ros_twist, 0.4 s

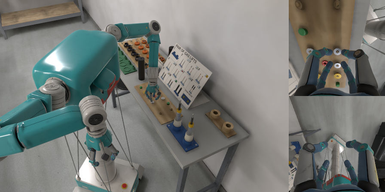R 308 -401 437, 0 0 -100, -100 8 0, 62, tips 0 -38 123, 38 0 123, 0 38 123, -38 0 123. L 275 327 49, 1 0 -100, -1 -100 0, 34, tips 0 24 123, 24 0 123, 0 -24 123, -24 0 123. Base. Camera 592 -782 1120, -24 70 -67, 95 31 -1

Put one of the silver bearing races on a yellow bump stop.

right_twist: {linear: {x: 0.000, y: 0.000, z: 0.000}, angular: {x: 0.00, y: 0.00, z: 0.00}}
right_gripper: {position: 0.062}
right_thumb: {thumb_x: 0.000, thumb_y: 0.000, thumb_z: 0.000}
right_index: {index_x: 0.000, index_y: 0.000, index_z: 0.000}
right_middle: {middle_x: 0.000, middle_y: 0.000, middle_z: 0.000}
right_ring: {ring_x: 0.000, ring_y: 0.000, ring_z: 0.000}
left_twist: {linear: {x: -0.001, y: -0.001, z: -0.018}, angular: {x: 0.00, y: 0.00, z: 0.00}}
left_gripper: {position: 0.035}
left_thumb: {thumb_x: 0.000, thumb_y: 0.000, thumb_z: 0.000}
left_index: {index_x: 0.000, index_y: 0.000, index_z: 0.000}
left_middle: {middle_x: 0.000, middle_y: 0.000, middle_z: 0.000}
left_ring: {ring_x: 0.000, ring_y: 0.000, ring_z: 0.000}
cmd_vel: {linear: {x: 0.000, y: 0.000}, angular: {z: 0.000}}
